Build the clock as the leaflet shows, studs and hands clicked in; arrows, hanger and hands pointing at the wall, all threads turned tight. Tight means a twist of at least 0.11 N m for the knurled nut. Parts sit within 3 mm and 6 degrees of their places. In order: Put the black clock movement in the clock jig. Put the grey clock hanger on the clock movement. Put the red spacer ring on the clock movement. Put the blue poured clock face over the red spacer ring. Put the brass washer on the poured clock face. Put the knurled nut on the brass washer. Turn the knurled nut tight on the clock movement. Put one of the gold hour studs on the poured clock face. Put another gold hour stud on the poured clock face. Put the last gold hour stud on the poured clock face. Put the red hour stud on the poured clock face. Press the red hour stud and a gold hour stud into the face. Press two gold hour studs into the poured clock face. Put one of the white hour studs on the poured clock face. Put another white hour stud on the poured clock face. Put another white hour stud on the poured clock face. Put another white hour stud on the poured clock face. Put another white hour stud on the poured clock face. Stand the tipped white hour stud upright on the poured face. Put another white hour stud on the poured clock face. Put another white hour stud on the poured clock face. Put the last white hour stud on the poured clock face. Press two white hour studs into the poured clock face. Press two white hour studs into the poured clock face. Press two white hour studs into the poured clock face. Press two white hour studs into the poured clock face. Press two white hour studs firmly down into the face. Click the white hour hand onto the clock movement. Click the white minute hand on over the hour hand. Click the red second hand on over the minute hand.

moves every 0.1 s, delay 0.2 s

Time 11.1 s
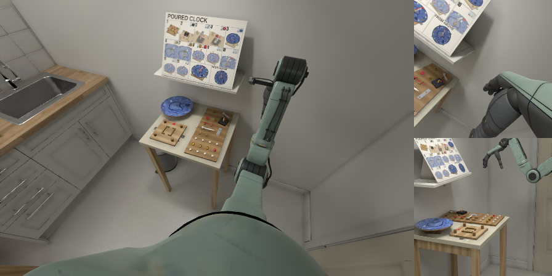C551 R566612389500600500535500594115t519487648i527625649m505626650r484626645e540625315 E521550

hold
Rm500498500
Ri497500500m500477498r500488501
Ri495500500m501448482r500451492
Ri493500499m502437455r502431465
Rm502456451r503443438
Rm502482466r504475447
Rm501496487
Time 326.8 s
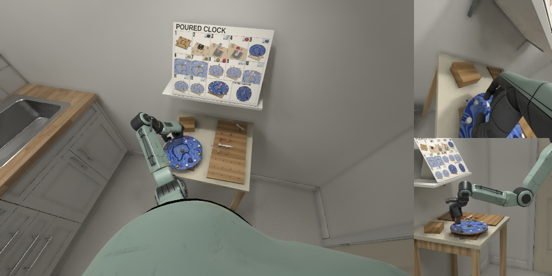C553 R454682390503600502582496557020t522529629i523584630m508553589r487549579e470644294 E483553

R499514502
R498514502
R499512501
R500511500
R501511500
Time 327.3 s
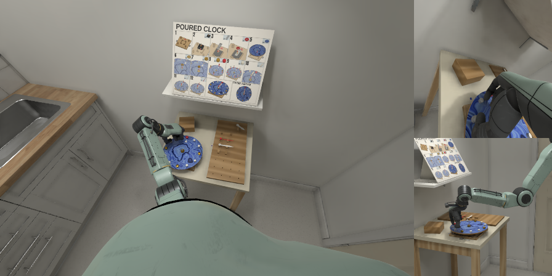C553 R453689391503600502582496557020t522529629i523584630m508553589r487549579e470644294 E483553

R501513499500500499500
R501518499
R502523499500501498500t500499502
R502527499i500500502
R503531498t501498504
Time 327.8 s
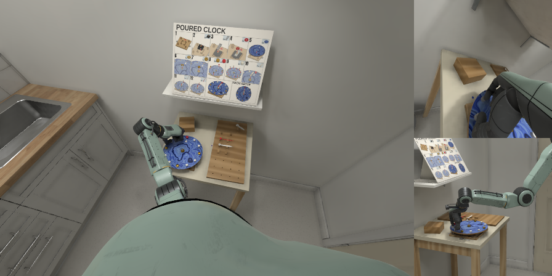C553 R453691393503600504582495557019t522530626i523584629m508553589r487549579e470644296 E483553

R504531499497500499500t501497506i500499503
R504531499495500501500
R504531499494500502500t501496507
R504531499493500502500t501496507i499498504
R503531499493500502500i499499505
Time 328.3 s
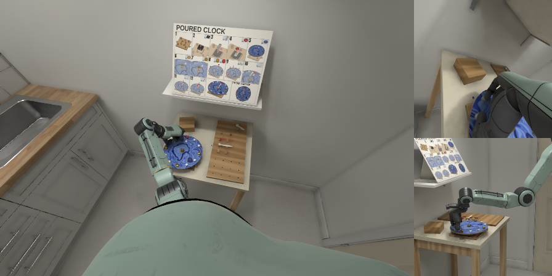C553 R452691394500600505582497557019t522530626i523584628m508553589r487549579e470645297 E483553

R502532498493500502500t501497507i499500506
R502532498493499502500
R501531498494499502500i498503506
R499526497496500499500i498504507
R498520497498500495500i498506508
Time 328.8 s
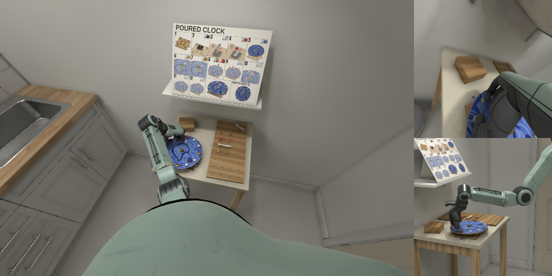C553 R453690394493600500582506557020t522527630i523580628m508553589r487549579e471644298 E483553

R498513497499500493500t501500503i498507507
R498506497500500493500
R500496497500500495500t501499501i498508504
R501486497500500497500
R502481498t500499498i499504500
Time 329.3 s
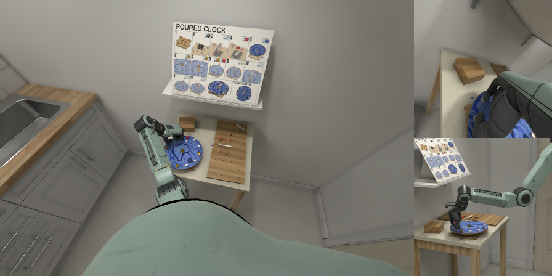C553 R453689392501600502582498557019t522530632i522582633m508553589r487549579e471644295 E483553

R502483497t500501497i501497496
R501492498
Ri501497497
R500501501
hold
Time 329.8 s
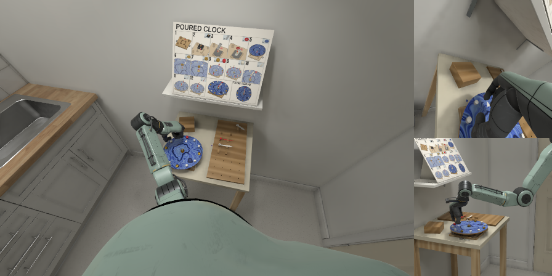C553 R454682390503600502582497557021t523529629i522585631m508553589r487549579e470644295 E483553

hold
hold
R511500503501499500500t499502500i500496500
R524500507502499501500t499503500i500495500
R540501510503499502500t500503500i501495500
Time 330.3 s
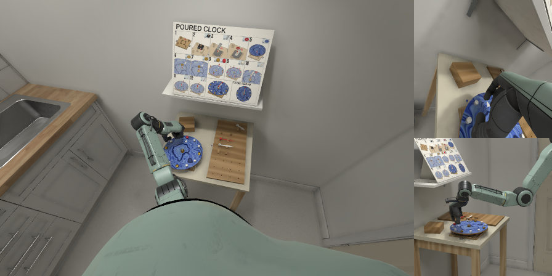C553 R454682391503600502582496557020t523529629i523584631m508553589r487549579e470644295 E483553

R553500512504499502500t500503500
R561501510504499503500t500503500i500499500
R562500509504498503500t500499499i500498499
R562500508504498503500t501503498i501494498m500500498r500500498
R562500508505498503500t500501500i500501500m499500500r500500501
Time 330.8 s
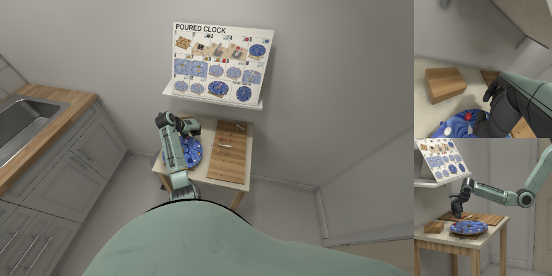C553 R480682397498600508581497559012t522534629i523578631m508553589r487549579e482649292 E483553

R563501508505498502500t500503499i500498499m500500499r500500499
R563501508505499502500t499500501i499503501m500500501r500500501
R563500508504499503500
R563501507504499503500t500499501
R563505506505498502500
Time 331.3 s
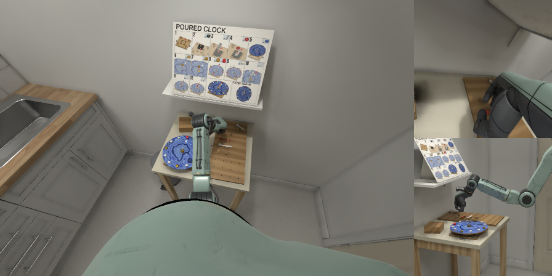C553 R515682402492598515579497562010t522536628i523577630m508553589r487549579e497652289 E483553

R561510505505498502500
R554516511505499503500
R545520521505499503500
R530516533504499502500
R517507541504499502500
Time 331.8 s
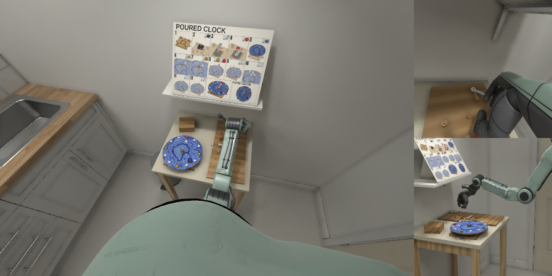C553 R547688409485596522577497564011t522535629i523578630m508553589r487549580e511651290 E483553

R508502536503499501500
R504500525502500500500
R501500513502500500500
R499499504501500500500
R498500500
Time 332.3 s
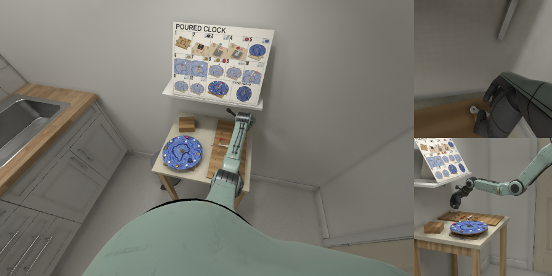C553 R554691425482595527575496565011t522535629i523578630m508553589r487549580e519640304 E483553

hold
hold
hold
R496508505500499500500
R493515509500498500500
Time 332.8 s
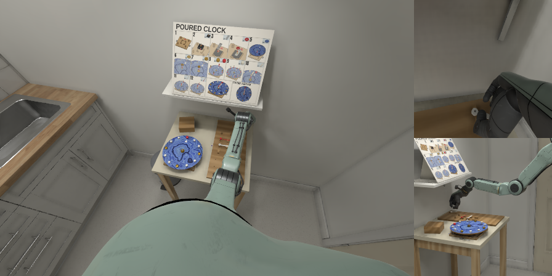C553 R554691426482595527575496565011t522535629i523578630m508553589r487549580e519639305 E483553

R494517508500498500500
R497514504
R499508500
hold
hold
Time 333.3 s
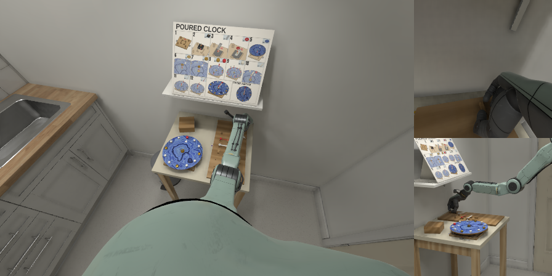C553 R552698428481595526574496567011t522535629i523578630m508553589r487549580e519637308 E483553

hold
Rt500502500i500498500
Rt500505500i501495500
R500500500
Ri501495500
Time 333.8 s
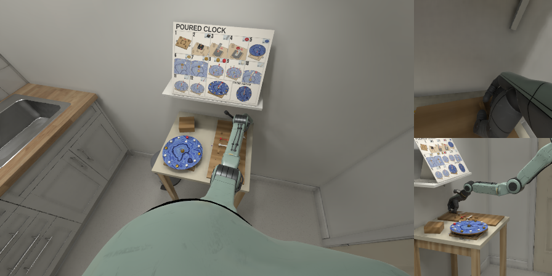C553 R552698428481594527574496567010t522536629i523577630m508553589r487549580e519637308 E483553

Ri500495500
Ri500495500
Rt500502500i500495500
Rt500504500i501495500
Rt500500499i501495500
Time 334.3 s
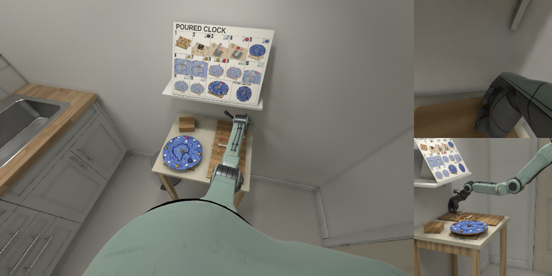C553 R552698429481594527574496567001t522540629i524569631m508553589r487549580e519637308 E483553

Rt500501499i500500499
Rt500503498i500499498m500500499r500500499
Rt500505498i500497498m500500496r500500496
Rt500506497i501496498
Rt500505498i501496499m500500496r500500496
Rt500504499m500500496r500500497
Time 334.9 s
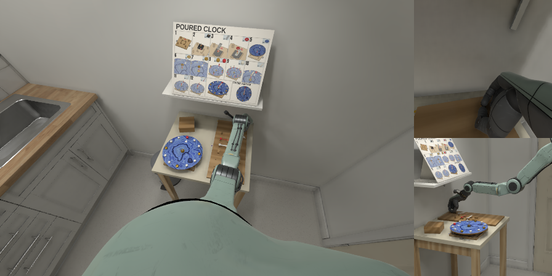C553 R552698429481594527574496567000t523543628i525564629m508553588r487549578e519637308 E483553

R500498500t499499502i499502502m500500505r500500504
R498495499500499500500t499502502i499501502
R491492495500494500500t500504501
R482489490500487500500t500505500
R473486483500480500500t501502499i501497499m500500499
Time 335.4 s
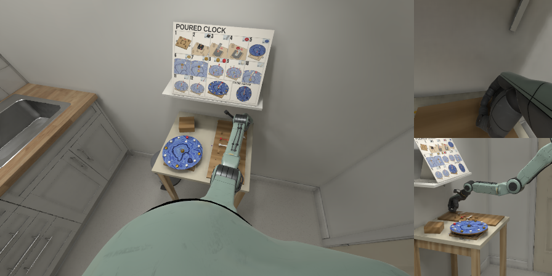C553 R552697428481594526574496568000t522546628i525563630m508552588r487548578e519637307 E483553

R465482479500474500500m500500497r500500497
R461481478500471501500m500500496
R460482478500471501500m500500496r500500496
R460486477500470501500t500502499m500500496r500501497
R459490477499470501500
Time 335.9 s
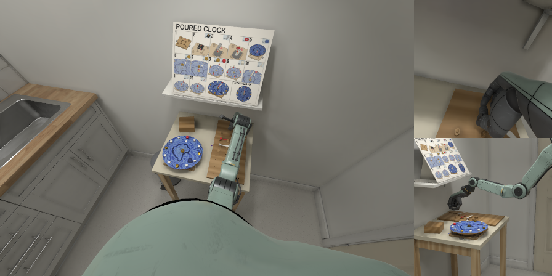C553 R536689419473595517542495591000t522547629i526563631m508553587r487549577e517645298 E483553

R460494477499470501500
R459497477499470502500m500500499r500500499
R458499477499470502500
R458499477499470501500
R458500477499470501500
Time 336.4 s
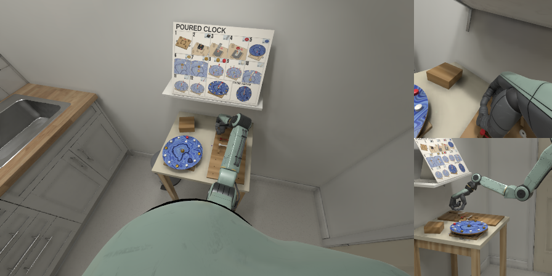C553 R511684404468595499483496598000t522547629i526563631m508553583r487550574e515647295 E483553

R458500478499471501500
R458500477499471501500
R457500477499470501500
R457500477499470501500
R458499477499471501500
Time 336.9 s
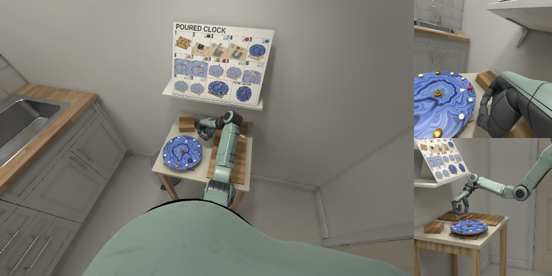C553 R491684391473595483438496578000t522547629i526563631m508553582r487550573e511646297 E483553

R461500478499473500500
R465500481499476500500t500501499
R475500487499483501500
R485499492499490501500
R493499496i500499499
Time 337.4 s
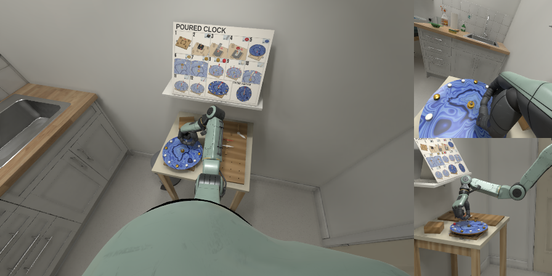C553 R470684378485595471407497537000t522547629i526563631m508553582r487550573e503643303 E483553

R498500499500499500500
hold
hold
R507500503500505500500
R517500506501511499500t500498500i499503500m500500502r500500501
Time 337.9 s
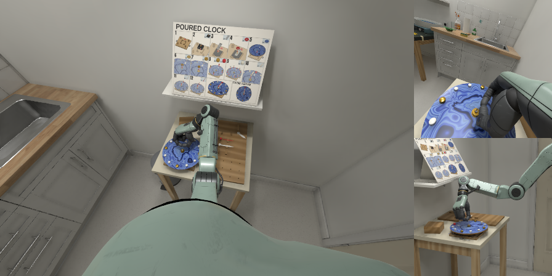C553 R466684376488595470404496528000t522547629i526563631m508553582r487550573e501642304 E483553

R528500509503518499500t500492500i498511500m500500505r500499504
R536499512504524498500t500487501i498515500m500500503r500499506
R540500514504527497500m500500503
R541500515504529497500t500495500m500500503
R542500515503529497500m500500503r500500501
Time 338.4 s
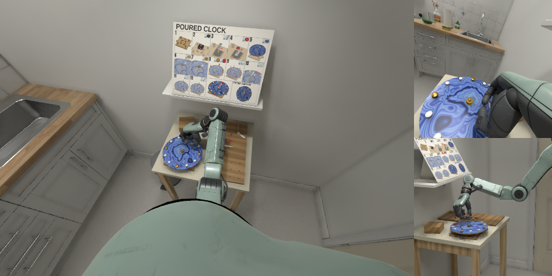C553 R477684381482596477414497552004t522540629i524573630m508553586r487549577e506646298 E483553

R542500515503529496500
R541500515502529495500
R540500515502529495500
R541500516502529494500
R541500516501529494500
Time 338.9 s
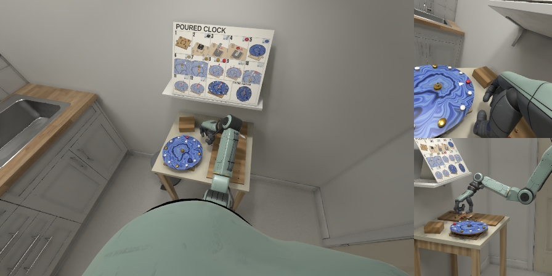C553 R500684390480598493454497589012t522535629i523578631m508553589r487548580e510651289 E483553

R540501516501529494500
R540503516501530494500
R540506517501530494500
R540508517500529494500
R540510518498529495500
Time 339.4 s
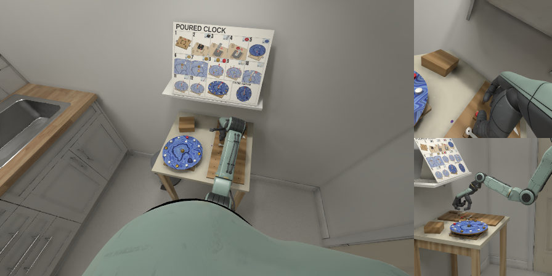C553 R523684399488599504508497600012t522535629i523578631m508553589r487548580e511652287 E483553

R539512518498529495500
R536512516498527494500
R532511514498523495500
R523507511499517496500
R514504506500511497500
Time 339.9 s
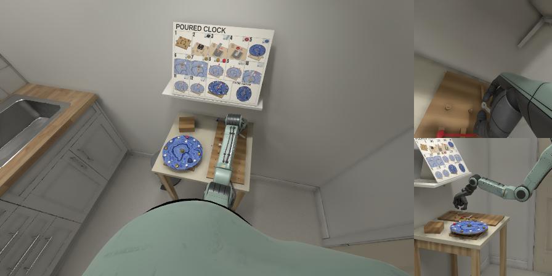C553 R545690409498600504558498582012t522535629i523579631m508553589r487548580e512647296 E483553

R505502503
hold
hold
hold
R500509502
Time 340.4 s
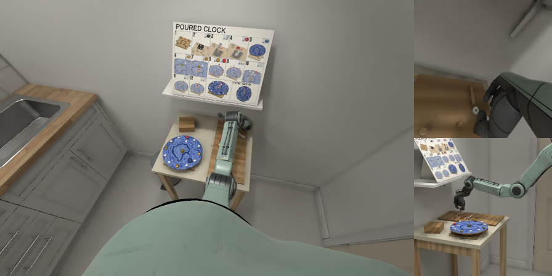C553 R552692412503600503571496570012t522535629i523579631m508553589r487548580e513643302 E483553

R500517503
R500518502
R500513501
R500507500
hold
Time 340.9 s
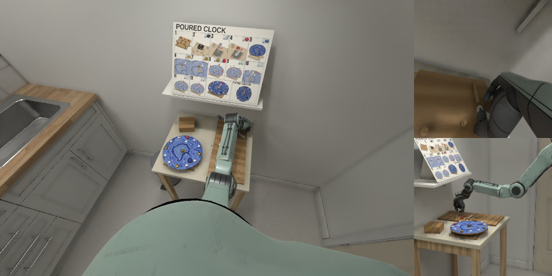C553 R552699413503600503571496570012t522535629i523579631m508553589r487548580e513642303 E483553

hold
Rt500502500i500498500
Rt500505500i500495500
hold
Ri500495500
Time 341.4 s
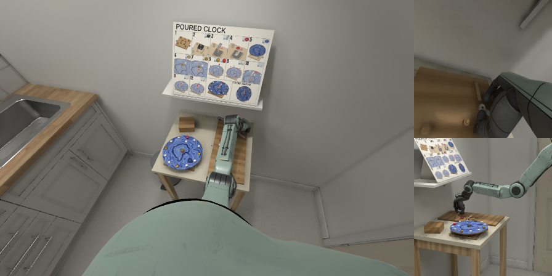C553 R552700413503600503571496570010t522536629i523577631m508553589r487548580e513642303 E483553

Ri500495500
Rt500501500i500495500
Rt500497499i500499499
Rt501500498i501498498m500500499r500500499
Rt501502498m500500496r500500497
